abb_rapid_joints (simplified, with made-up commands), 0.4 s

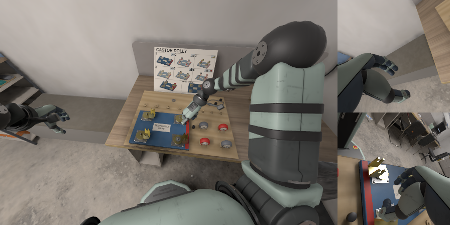R joints 139 9 -14 106 -48 -47 -97, 411 -188 108, 0 0 -100, -37 93 0, 22, tips 13 15 91, 14 64 92, 5 36 62, -8 34 55. L joints 168 60 44 130 76 -6 -18, 417 302 251, 0 0 -100, -98 -18 0, 45, tips 12 -10 105, 19 -68 105, 5 -68 106, -8 -34 55. Torso joints 618. Base. Camera 127 -16 594, 60 -14 -79, -22 -97 0
T_ROB_R: MoveAbsJ [138.7,9.3,-14.4,105.8,-48.3,-46.7,-97.0], v10, fine, tool0;
T_ROB_R: g_MoveTo 22.5;
T_ROB_R: Set_thumb [13.2,14.8,90.7];
T_ROB_R: Set_index [13.6,63.7,91.6];
T_ROB_R: Set_middle [5.1,36.2,61.7];
T_ROB_R: Set_ring [-8.4,34.0,54.8];
T_ROB_L: MoveAbsJ [167.8,59.5,44.0,130.4,75.9,-6.4,-18.2], v10, fine, tool0;
T_ROB_L: g_MoveTo 44.8;
T_ROB_L: Set_thumb [12.1,-10.5,104.6];
T_ROB_L: Set_index [19.5,-68.0,105.4];
T_ROB_L: Set_middle [4.8,-67.6,105.7];
T_ROB_L: Set_ring [-8.3,-33.9,55.3];
Set_torso [618.4];
Set_base [0.0,0.0,0.0];

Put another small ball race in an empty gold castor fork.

T_ROB_R: MoveAbsJ [138.0,21.4,-18.6,101.5,-41.9,-34.3,-80.6], v300, fine, tool0;
T_ROB_R: g_MoveTo 22.9;
T_ROB_R: Set_thumb [13.1,15.0,90.9];
T_ROB_R: Set_index [13.6,63.3,91.6];
T_ROB_R: Set_middle [5.1,36.2,61.9];
T_ROB_R: Set_ring [-8.4,33.9,55.2];
T_ROB_L: MoveAbsJ [167.8,59.5,44.0,130.4,76.0,-6.4,-18.1], v10, fine, tool0;
T_ROB_L: g_MoveTo 45.0;
T_ROB_L: Set_thumb [12.2,-9.8,104.5];
T_ROB_L: Set_index [19.5,-67.9,105.4];
T_ROB_L: Set_middle [4.7,-68.4,105.7];
T_ROB_L: Set_ring [-8.3,-34.1,54.9];
